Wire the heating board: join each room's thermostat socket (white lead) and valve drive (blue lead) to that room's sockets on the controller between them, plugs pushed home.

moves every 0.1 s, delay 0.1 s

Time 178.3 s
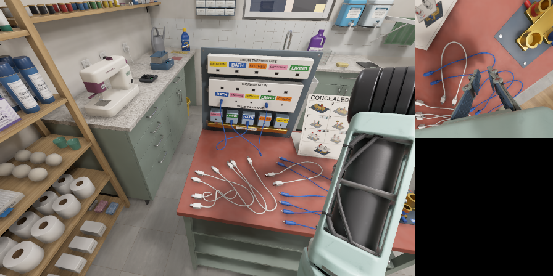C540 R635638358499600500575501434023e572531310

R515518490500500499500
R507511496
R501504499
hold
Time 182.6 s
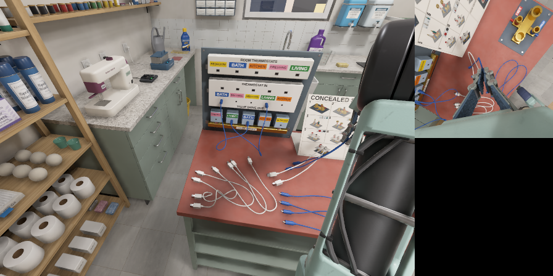C540 R621592369511598518559509420004e553512292

R488461509503500499500
R490461508503500498500
R492462506503500498500
R493463506503500499500
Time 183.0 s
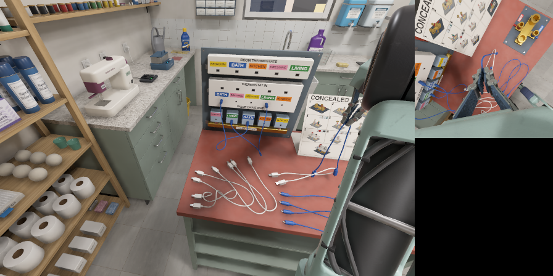C540 R616575373513596523559511420004e550510289

R493466506503500499500
R493468506503500499500
R493470505503500498500
R494472504
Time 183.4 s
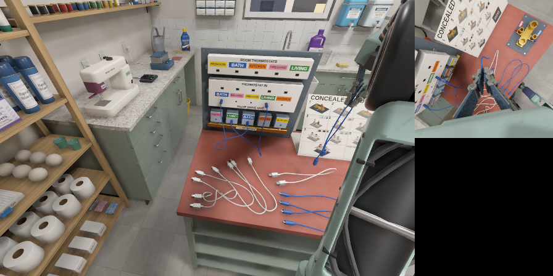C540 R613560375515595527559513420004e550509287

R495475504502500499500
R497481504
R498489502501500500500
hold
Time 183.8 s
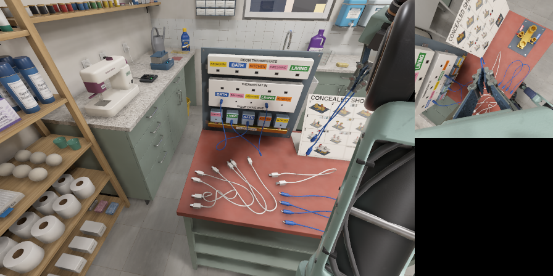C540 R611550377517594529559514421004e550510288

hold
hold
hold
hold
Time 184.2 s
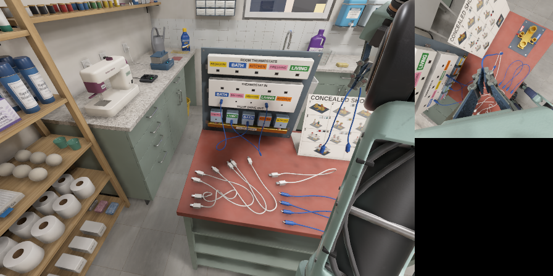C540 R611550377516594530559515421004e550510288

R492504504499499500500
R484509508498498501500
R480512511497498501500
R480512511497498502500
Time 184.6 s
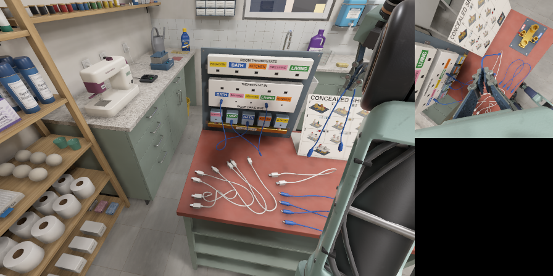C540 R605553380515595527561513422004e549510289

R480513511496499502500
R478514512496498502500e493507514
R474515515496497502500
R471516516496498502500
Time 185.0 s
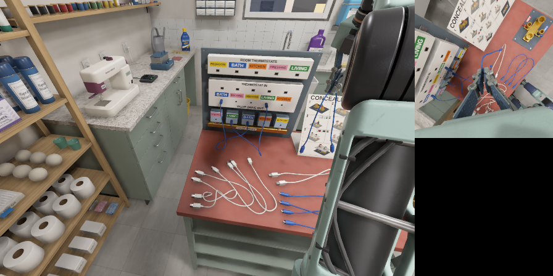C540 R597558384512597523563511423004e546513295

R470518516495498502500
R469520517495497503500
R470520517495497503500
R473521515495497503500
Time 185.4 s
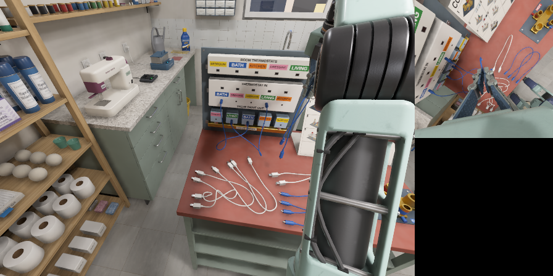C540 R584567391508598516565507424004e544517303

R485523508495497503500
R499525501495497503500
R514529493495497503500
R524532488495497502500
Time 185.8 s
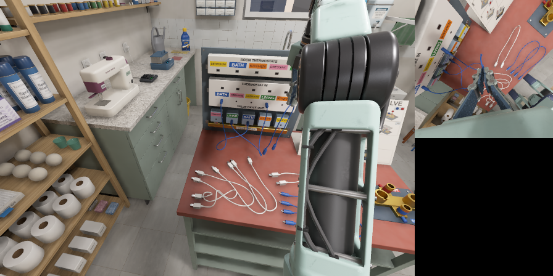C540 R579577394503600508568504427004e545521308

R529533485495497502500
R531532484495498502500
R531530483497499501500
R530528483
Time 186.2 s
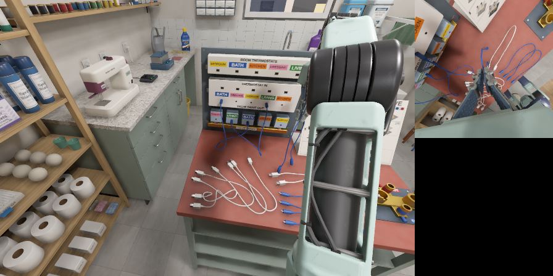C540 R594594386499600500571501430004e550523309

R530527482500500499500
R533529482
R534531482
R533531482
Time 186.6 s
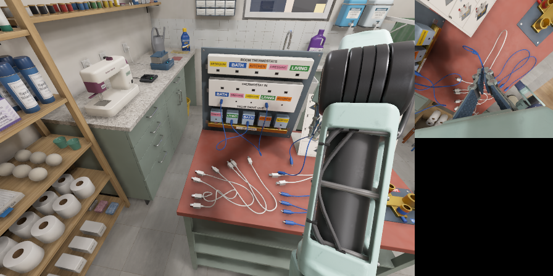C540 R606605379500600500571500430004e556523309

R529529483
R527530485
R524532487
R522534488
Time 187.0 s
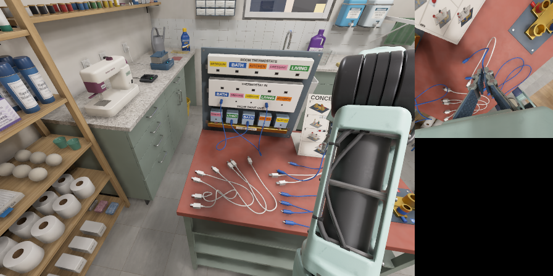C540 R619618372500600500571500430004e562526310

R520535489
R520534489e511512509
R519532489
R518530490
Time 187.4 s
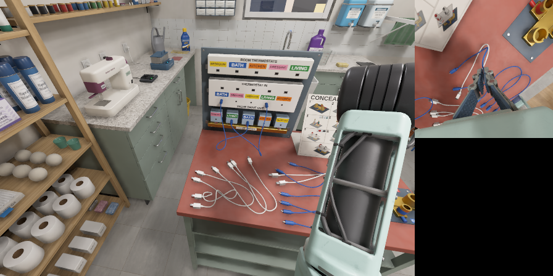C540 R629636367500600500571500430004e567532313

R518527491
R517524491
R516520491
R515517491
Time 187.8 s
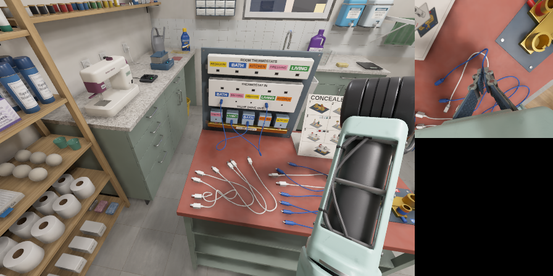C540 R636645363500600500571500429004e573537315

R515516492
R514515493
R510509495
R503503498
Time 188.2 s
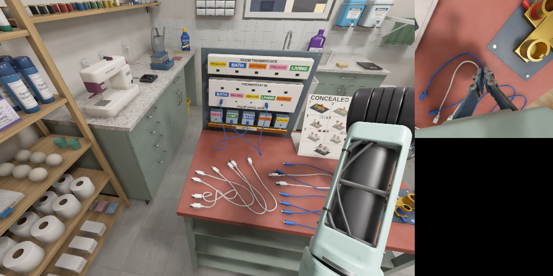C540 R642652359500600500571500429004e578540315

hold
hold
R500500500500500500520
hold
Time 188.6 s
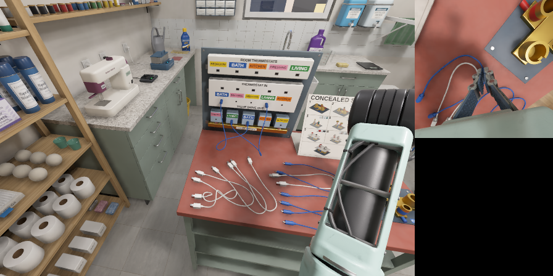C540 R642652359500600500571500429004e578540315

hold
hold
R500499500
R501494500
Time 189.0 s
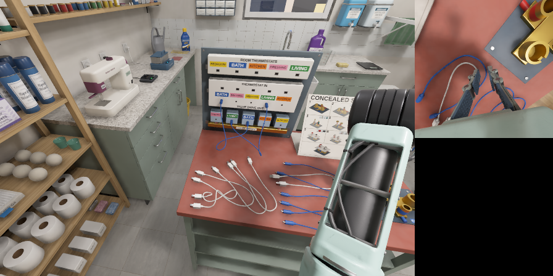C540 R642652359500600500571500429024e578540315

R503487500
R502480499
R501475499
R500481500
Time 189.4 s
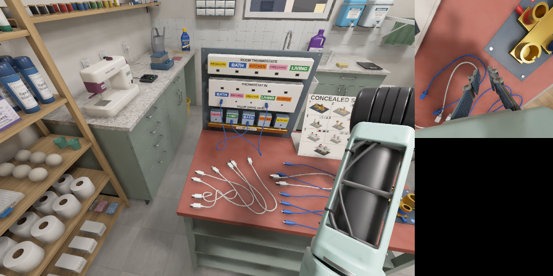C540 R643646359500600500571500429024e577537313

R500493500
hold
R500500500
R499499500500499500500
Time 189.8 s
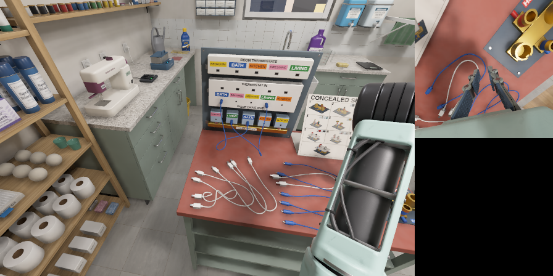C540 R643642359500600500571500429024e577536313

R496492504500493501500
R491483508501485504500
R484485513502476506500
R478494518502469509500
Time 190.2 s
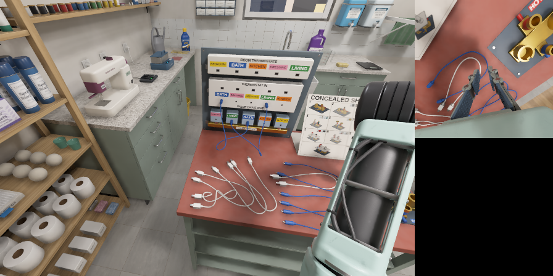C540 R640638362497600501581503442024e578535311

R475501520503465510500
R477502519506464510500
R478500517508464510500
R479500517509465511500
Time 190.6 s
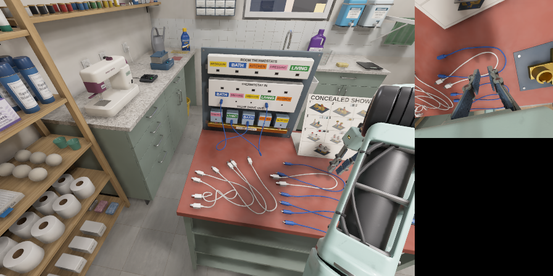C540 R630637370482598502598518491024e583539311

R480500518511465511500
R481500517513466510500
R480499517515466510500
R479500517517467510500
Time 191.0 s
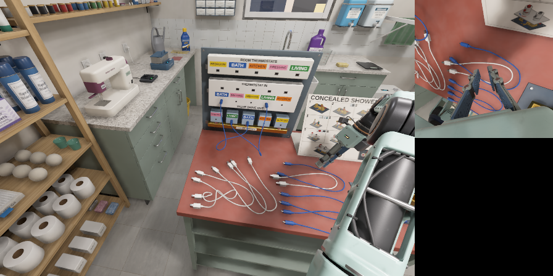C540 R621637378465594505584529546024e590546311

R479501517518469509500
R478500518519469509500
R477502520520471508500
R477506519520475507500e506516504
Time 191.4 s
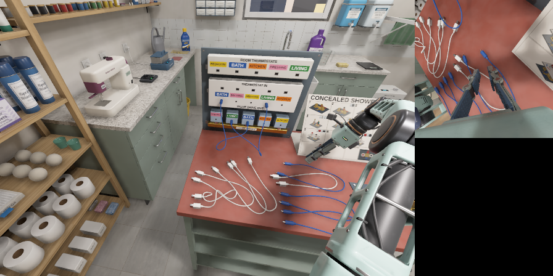C540 R611637386450586509548519586024e596554312

R481512513517481505500e506513504
R487519507513486504500e506513502
R494515503507492502500
hold
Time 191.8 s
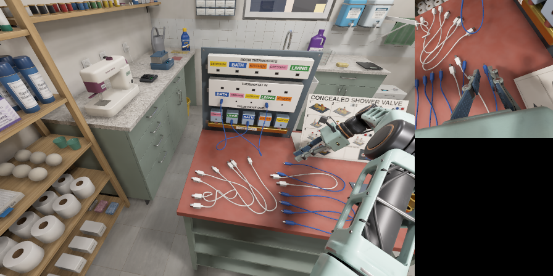C540 R604643391441579513522500598024e597560313

R500500500501500500500
hold
hold
R495512502500499502497
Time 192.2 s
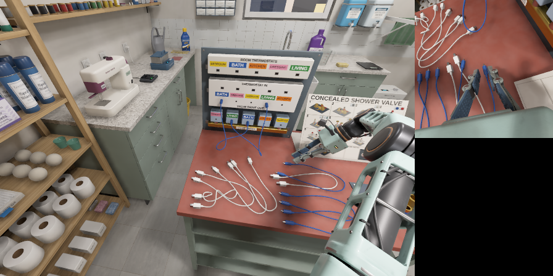C540 R604643391440579514521499598024e598559313

R491523503500499503500
R491525503500499502500
R494518502
R497510501
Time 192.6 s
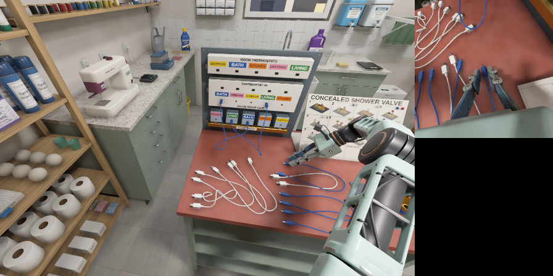C540 R601652392438577513520500598021e598565315

R499504500
hold
hold
R499503500499500500490
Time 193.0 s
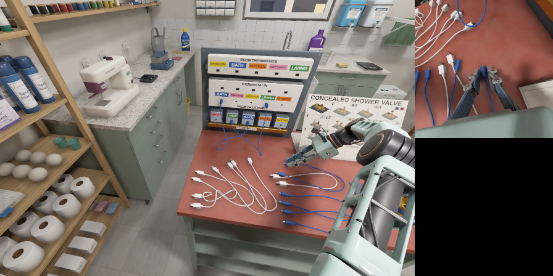C540 R600652392438577513520499598020e598565315

R499503500499500500490
R499503500499500500490
R500502498499500500486
hold
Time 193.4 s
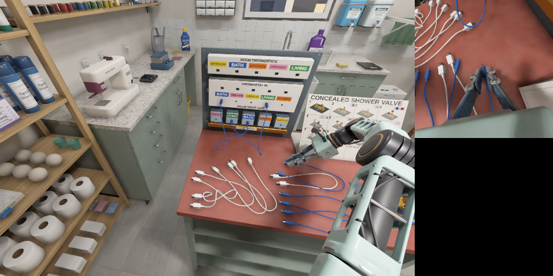C540 R600653392438577513520500598013e598566315

hold
R500502499
hold
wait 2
R500485499
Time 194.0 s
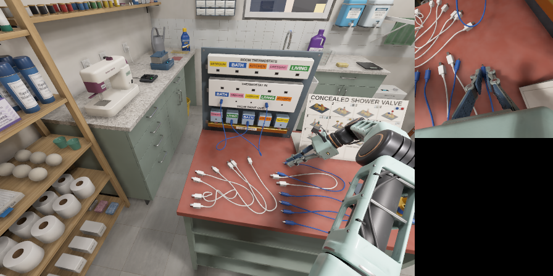C540 R600653392438577513520500598013e598566315

R499467500499501500500
R495453500498502498500
R490450498495504497500
R485450497491508494500
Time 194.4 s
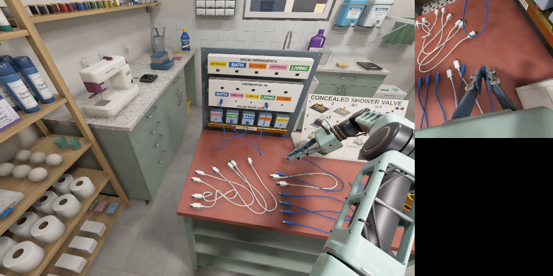C540 R599638392440579513523502597013e594553313

R480452497488511492500
R475456499488513489500
R472461501489515488500
R468466503490517488500
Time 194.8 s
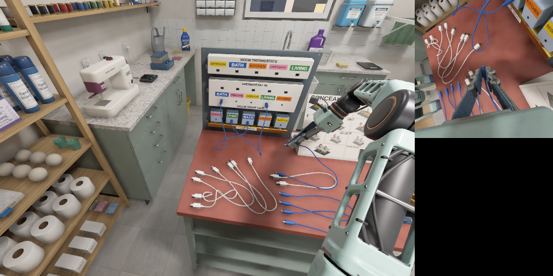C540 R589618391453588509541513590013e579534309

R464472506492518487500
R461478509494520487500
R460482510496521487500
R459487511499521487500
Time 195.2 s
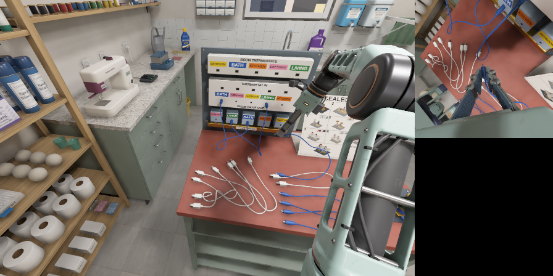C540 R573606394474596509567512573013e560522306

R457491513502522488500
R455493514506522490500
R455495515508522491500
R454496515511522493500
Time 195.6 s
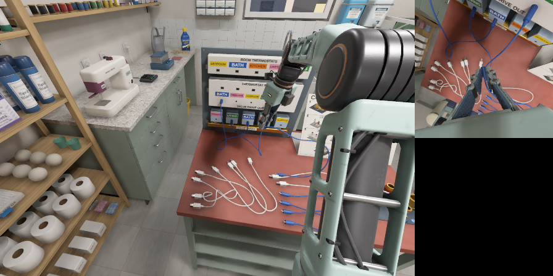C540 R554602400495598519588495547013e543516300

R454497516513521496500
R453497516515520499500
R451498516516519501500
R449500517517517503500
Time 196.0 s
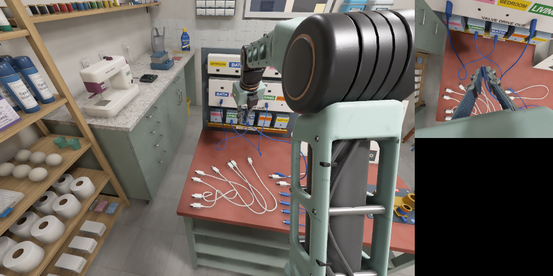C540 R533601407508592538598485516013e530513295

R449503519517516505500
R457512524516513507500e468508504
R466523531514511508500
R482534535511507507500
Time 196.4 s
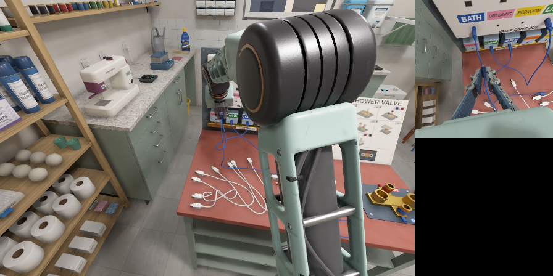C540 R512605416511582557599492491013e517517297

R495539536507504505500
R504537533504502503500
R506533528
R506528523
